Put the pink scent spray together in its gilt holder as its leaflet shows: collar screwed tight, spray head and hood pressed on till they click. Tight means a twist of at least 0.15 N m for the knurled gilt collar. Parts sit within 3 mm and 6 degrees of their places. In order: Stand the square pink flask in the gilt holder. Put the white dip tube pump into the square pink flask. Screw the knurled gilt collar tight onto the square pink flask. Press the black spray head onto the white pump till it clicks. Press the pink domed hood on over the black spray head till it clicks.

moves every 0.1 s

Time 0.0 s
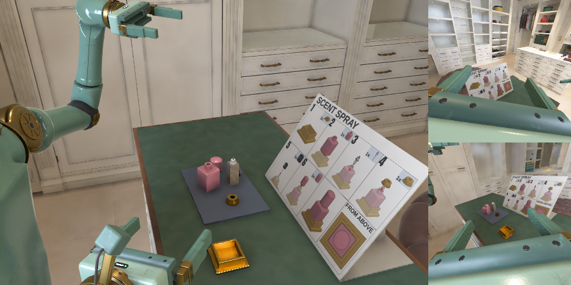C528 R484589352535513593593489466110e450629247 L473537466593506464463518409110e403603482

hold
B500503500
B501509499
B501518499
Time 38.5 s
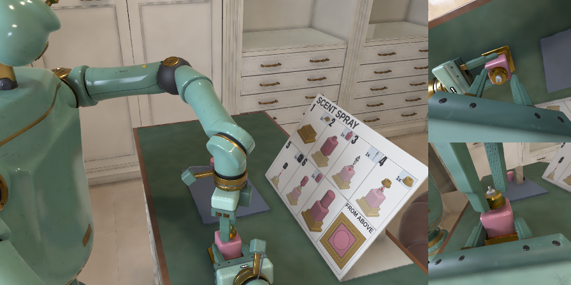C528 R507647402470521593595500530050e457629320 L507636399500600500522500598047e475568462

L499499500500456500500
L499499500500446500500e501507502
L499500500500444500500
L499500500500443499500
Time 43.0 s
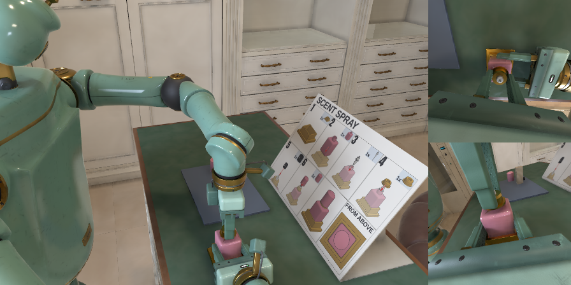C528 R507647402470521593595500530050e457629320 L507636399500600500501500400029e476579464

L499500500500556501500
L500500500500556500500
L499499501500557500500
L499499501500556500500
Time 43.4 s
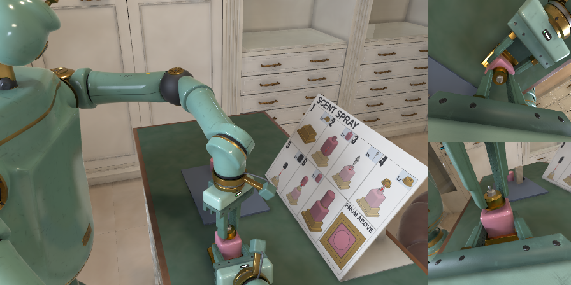C528 R507647402470521593595500530050e457629320 L507636399500600500426500433029e476575464

L499499501500556500500
L499499500500556501500
L499499500500556501500e500498498
L499499500500556501500
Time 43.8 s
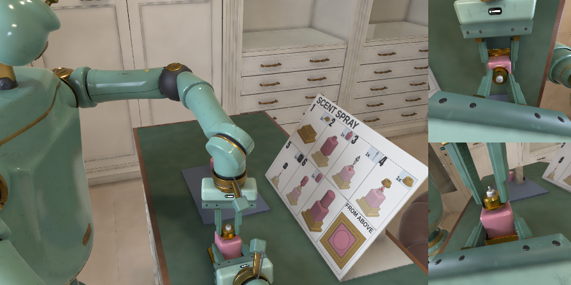C528 R507647402470521593595500530050e457629320 L507636399500600500400500509029e475573463

L499500501500557501500
L499499501500556501500
L499499501500556501500
L499499501500556501500
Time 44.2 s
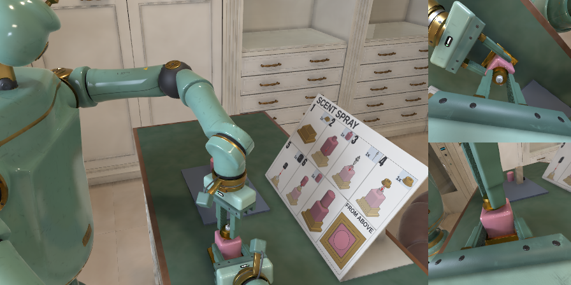C528 R507647402470521593595501530050e457629320 L507637399500600500441500580029e475571463

L499500501500556501500
L499500501501556500500
L499499500501553500500
L500499500501533500500
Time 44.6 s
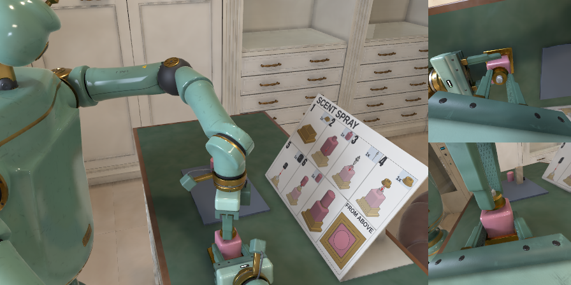C528 R507647402470521593595500530050e457629320 L507637399500600500518500598029e475569463

hold
L500499501500502500500
hold
L499499501
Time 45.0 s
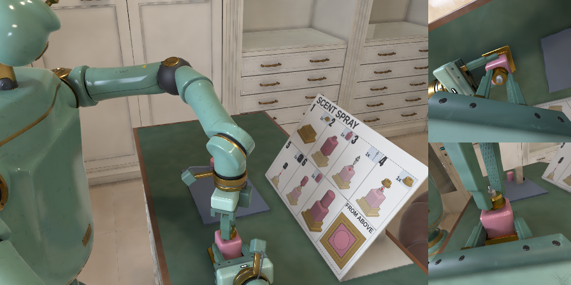C528 R507647402470521593595500530050e457629320 L507637399500600499528501596029e475568463

L499499501501500500518
hold
hold
hold
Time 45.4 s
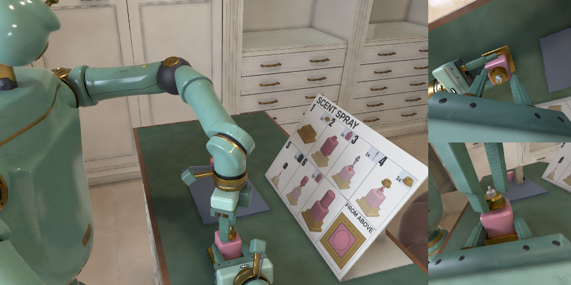C528 R507647402470521593595500530050e457629320 L507636399500600500528500596047e475568462

L499500500500496500500
L499500500500478500500
L499500500500459500500
L500499500500449499500
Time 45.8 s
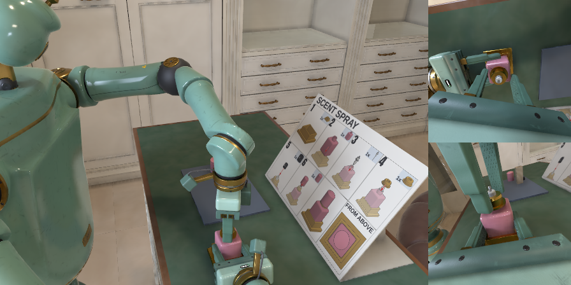C528 R507647402470521593595500530050e457629320 L507637399500600500498500600047e475569462

L500499500500447499500e501506503
L499499500500447500500
L499500500500447500500
L499500500500448500500
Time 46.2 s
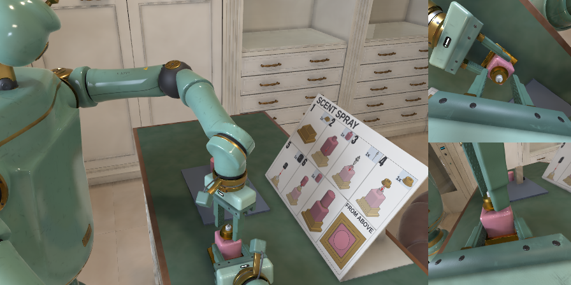C528 R507647402470521593595500530050e457629320 L507637399500600500427500569047e475571463

L499499500500448500500
L499499500501447499500
L499500500501447499500
L499500499500447500500e501509501
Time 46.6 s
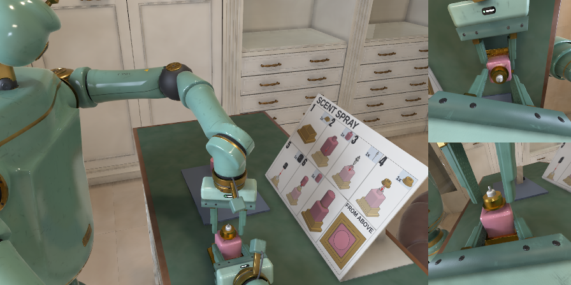C528 R507647402470521593595500530050e457629320 L507637399500600501400500497047e475572463

L500499500500447500500
L500499500500448499500
L499500500500448499500
L499500500500448500500
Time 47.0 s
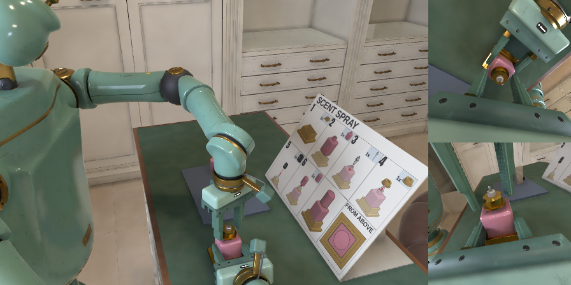C528 R507647402470521593595500530050e457629320 L507637399500600500431500428047e476576464

L499500500501447500500
L499499500501447500500
L499499500500447499500e501510500
L499499501500447499500
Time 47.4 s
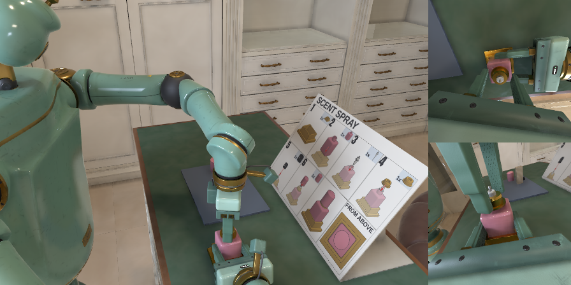C528 R507647402470521593595500530050e457629320 L507636399500600500502500400047e476579464

L499500501500447500500
L500500500501447500500
L499500499501447500500
L499499500500447500500
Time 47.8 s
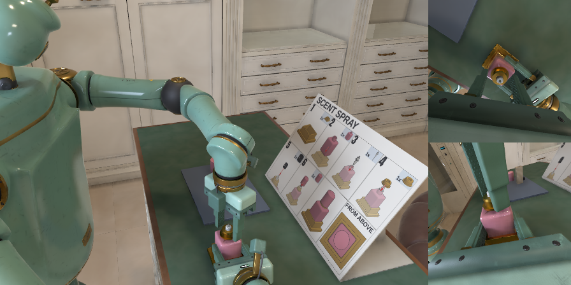C528 R507647402470521593595500530050e457629320 L507637399500600500573501432047e476582464

L499499500500452499500
L499500501501470499500
L499500500500489500500
hold
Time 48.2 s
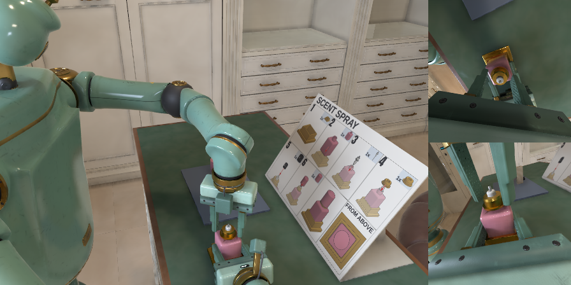C528 R507647402470521593595500530050e457629320 L507637399500600500596500472047e476584464

L500499500500500500500
hold
L499499500500500500460
L499500500500500500460
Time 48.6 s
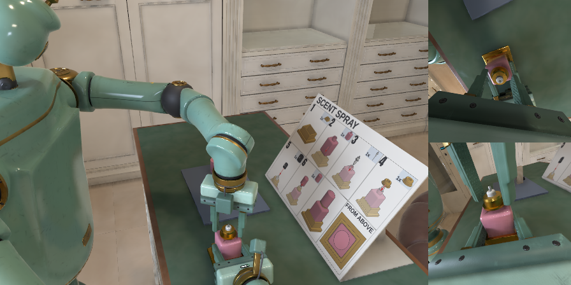C528 R507647402470521593595500530050e457629320 L507636399500600500596500472045e476584464

L499500500500500500460
L499500500500500500490
L499500500500504500490
L499500500500521500490
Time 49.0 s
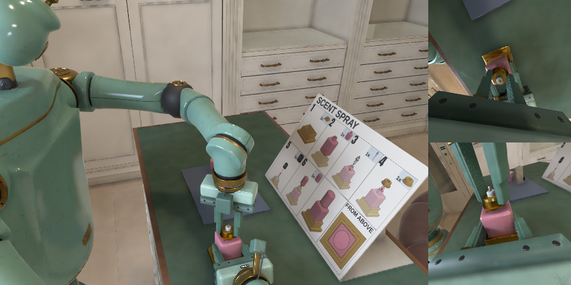C528 R507647402470521593595500531050e457629320 L507637399500600500595500470029e476584464

L499500500500539500500e500496500
L499500500500548500500
L499500500500550501500
L499500500500550501500
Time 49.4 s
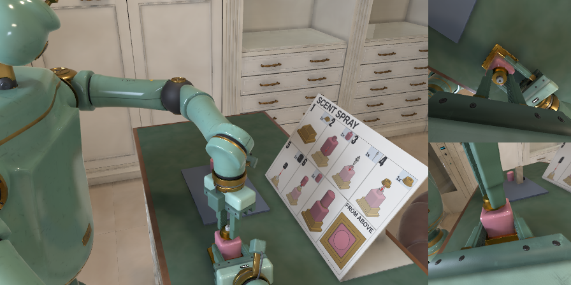C528 R507647402470521593595500530050e457629320 L507637399500600500558500419029e476582464

L499500501500550500500
L499500501500550500500
L499500501500549501500
L499500500500550501500
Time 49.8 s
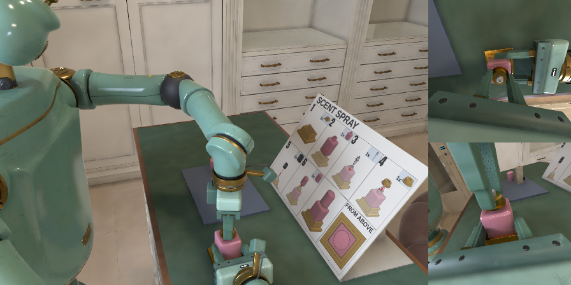C528 R506647402470521593595500530050e457629320 L507637399500600500488500401029e476578464

L499500500500550500500
L499500500500550500500e500497499
L499500501500549500500
L499500501500550500500
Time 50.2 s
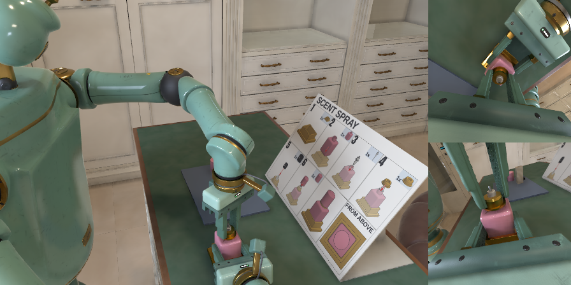C528 R506647402470521593595500531050e457629320 L507637399500600500424500435029e476576464

L499500501500550500500
L500500501500550501500
L500500501500546501500
L499500501500529500500
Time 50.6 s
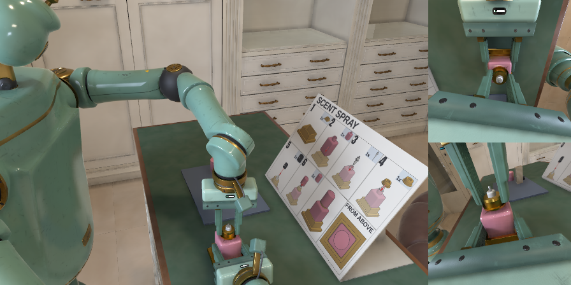C528 R507647402471521593595500530050e457629320 L507637399500600500400500501029e475573463

L499500500500511500500
hold
hold
L499500500500521500500
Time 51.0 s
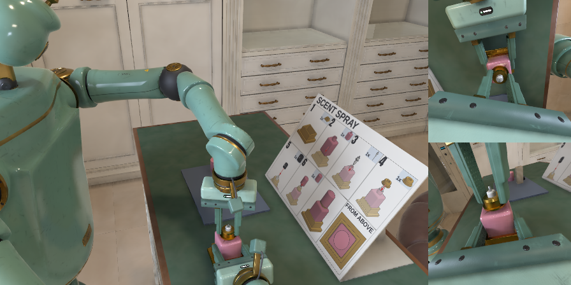C528 R507647402470521593595500531050e457629320 L507637399500600500401500511028e475572463

L499500500500542500500
L499499500500550501500
L499500500500548501500
L499500500500531500490
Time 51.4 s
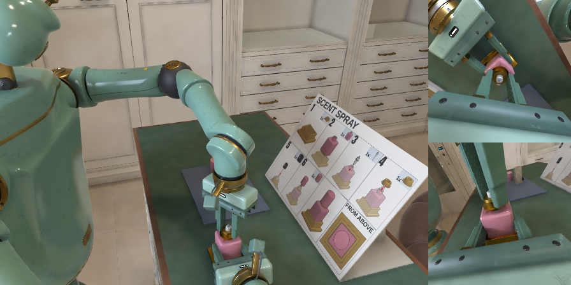C528 R507647402472521594596500529050e456630320 L507637399500600500427500568030e475571463

L499499500500512500490
L499499501500503500490
L499500501500502500490
hold
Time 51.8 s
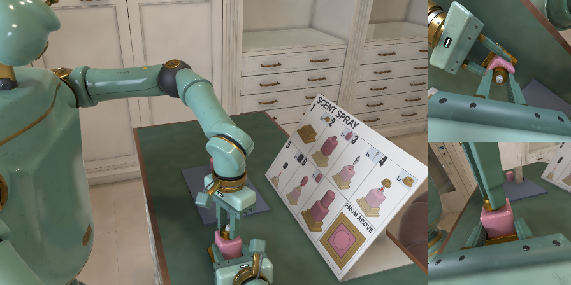C528 R507647402471521593596500530050e456629320 L507637399500600500435500576029e475570463

hold
hold
L499499500500501500519
hold
